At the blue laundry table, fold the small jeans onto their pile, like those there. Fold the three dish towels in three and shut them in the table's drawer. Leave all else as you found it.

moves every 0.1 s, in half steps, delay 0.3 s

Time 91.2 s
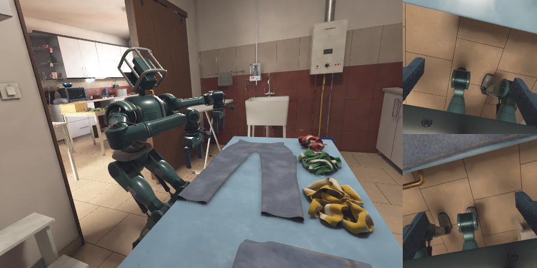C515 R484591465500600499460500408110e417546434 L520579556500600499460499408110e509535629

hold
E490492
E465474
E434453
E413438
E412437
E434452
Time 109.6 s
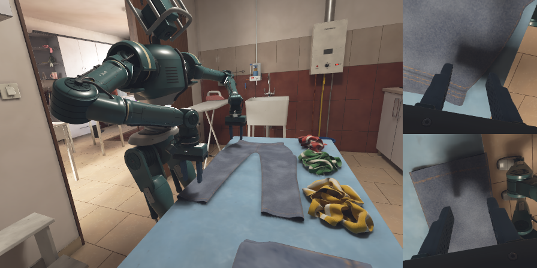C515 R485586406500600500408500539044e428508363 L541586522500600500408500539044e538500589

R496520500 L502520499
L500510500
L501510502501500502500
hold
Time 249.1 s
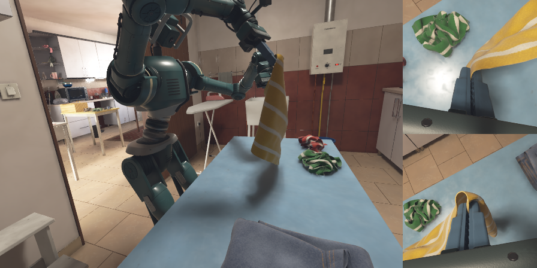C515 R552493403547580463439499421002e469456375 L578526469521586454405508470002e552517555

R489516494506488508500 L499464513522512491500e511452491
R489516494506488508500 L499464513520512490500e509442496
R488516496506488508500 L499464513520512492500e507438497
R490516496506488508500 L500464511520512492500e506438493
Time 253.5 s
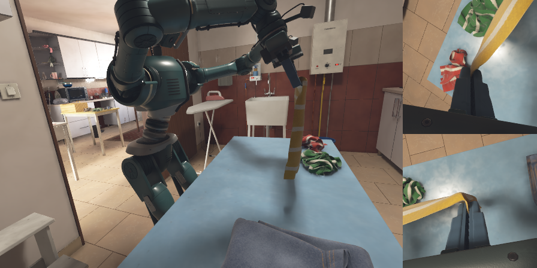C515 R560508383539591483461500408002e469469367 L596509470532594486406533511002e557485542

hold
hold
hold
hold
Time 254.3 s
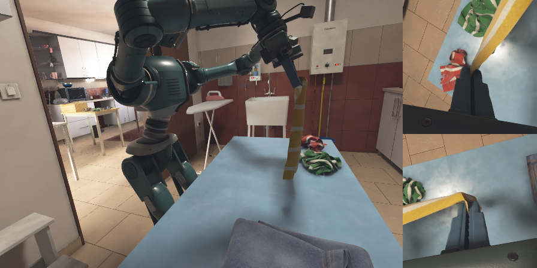C515 R560508383539591483461500408002e469469367 L596509470532594486406533511002e556485542

hold
hold
hold
R501512497502500499500 L504512500502504499500
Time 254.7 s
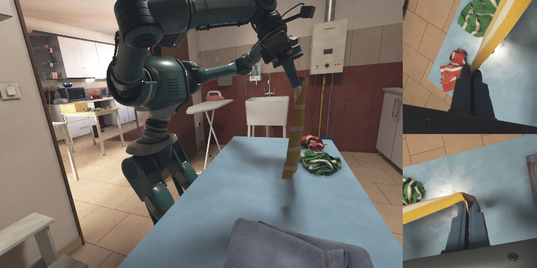C515 R560508383539591483461500408002e469469367 L596509470532594486406533511002e557485542

R502528495 L507526501502506499500
R501544493 L508542503504508498500
R500554496501500502500e500516494 L507554506506512498500
R490558502e494514492 L495558509506514498500
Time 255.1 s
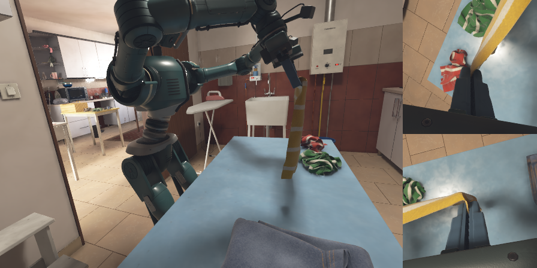C515 R560510383539591484461500408002e469470367 L597511470532594486407533513002e557486543

R473556509502500504500 L477558512504512500500
R453554517502500506500 L456554518504512500500
R438552524503500507500 L441552525504512498500e492520544
R435550527503500507500 L438552528502508499500
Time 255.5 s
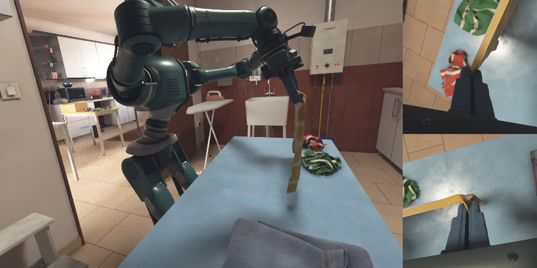C515 R559522383538591484461500408002e467474365 L596522471532594487409534522002e557492547

R441552525502500506500 L441552525503506501500
R445554523502500504500 L445554523503506503500
R444554521502500504500e475512487 L446554522503506503500
R444552521502500504500 L446552522
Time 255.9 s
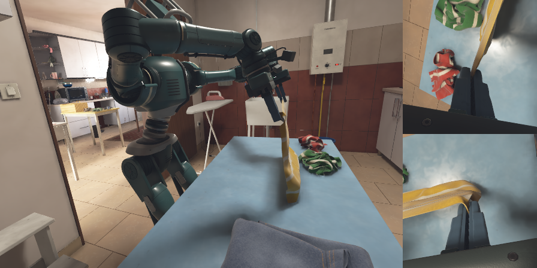C515 R546533388534593486460500408002e461478361 L584533476532594486411535529002e555497556

R445552523502500504500 L446554522503504501500
R445554523502500506500 L446556522503504503500
R446552522 L446554522503504503500
R446554520502500504500 L447554524503506501500
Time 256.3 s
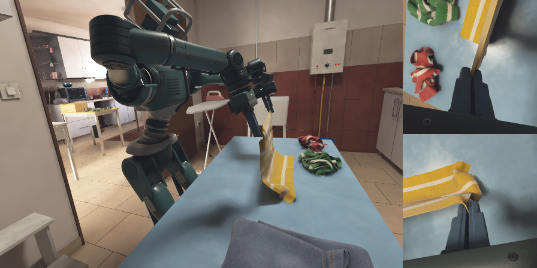C515 R534545393532594487460500408002e456482358 L572545481531594487412533533002e553502563

R446554522502500504500 L446554522503506501500
R446554522502500506500 L448554522502502504500
R446554522503500507500 L448554522502500506500
R446554520503500507500e495518498 L449556523
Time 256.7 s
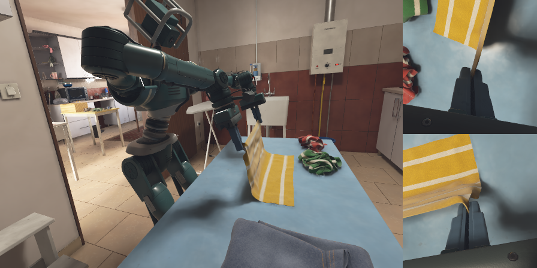C515 R523557398529595488460500408002e452487356 L560557486529595488413532537002e550508568

R448554520503500507500 L449556523502500504500
R446554522503500507500 L446556522502500506500
R446556522503500507500 L446556522502502506500
R448556522503500507500 L448556522502502506500e488522507
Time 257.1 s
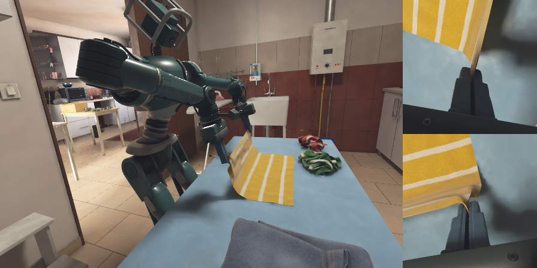C515 R511569403525596490460500408002e451492356 L549569491526596489412529538002e547514571

R448554522503500507500 L450556521502500506500e489522505
R454550519504500509500 L454552519502500506500e490522502
R459546517504498509500 L459546517502500506500e490524502
R470534512503498507500e491532499 L470534512
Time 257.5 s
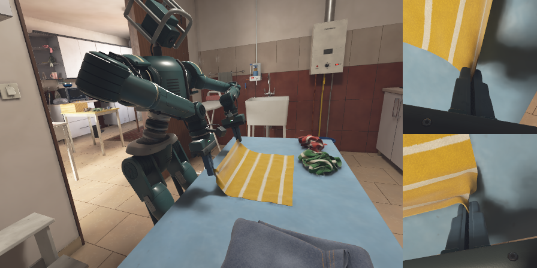C515 R500581408519598492460500408002e451498355 L538581496523597490411525538002e545519573

R478522509502500506500 L480524510502500504500
R488512503 L491512504
L498504501
hold
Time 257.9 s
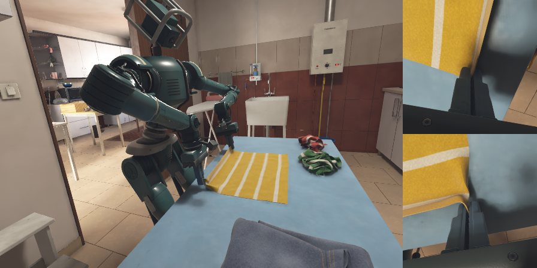C515 R492590412514599495461500408002e450504356 L530590499519598491410521538002e543523574

hold
hold
R498500501500500500529 L499500503502500499529
R496500502 L497500503
R493498503 L493498503
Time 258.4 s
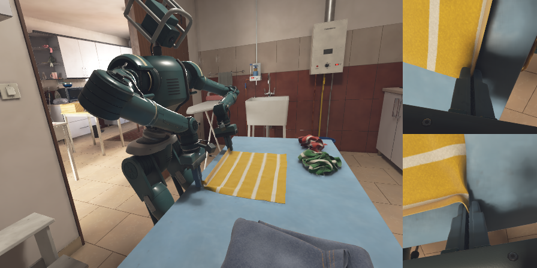C515 R491591412513599495461500408002e450505356 L529591500519598492410520538002e543523573

R489498505501500502500 L491498504
R485498506 L486498508501500502500
R483498507502500504500 L483498507502500504500
R485496506502500504500 L483496507503500507500
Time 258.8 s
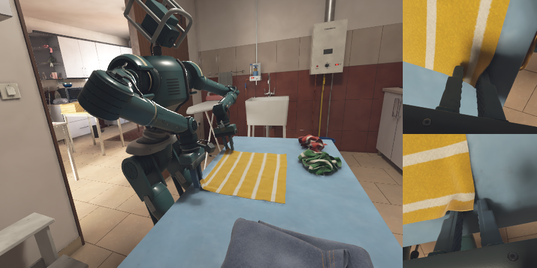C515 R490591412513599495461500408029e450505356 L528591500519598493410520539027e542523573

R489494505502500504500 L483494507503500507500
R493492503502500504500 L489492505503498507500
R496490502 L494492502500496506500
R498490501501500502500 L500490500500496506500
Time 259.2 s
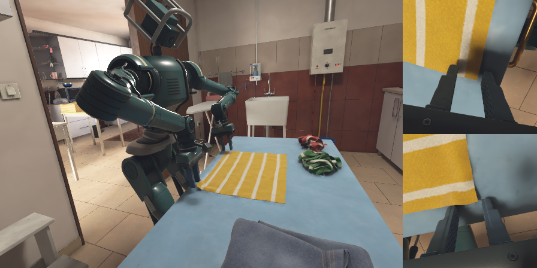C515 R486590414510599496461500408031e449505355 L525590502515599494409516539031e542523574

R500488500501500502500 L500486500502494506500
R500486500502500504500 L500484500502494504500
R500484500 L497484499502494504500
R500482500501500502500 L498484501502494504500
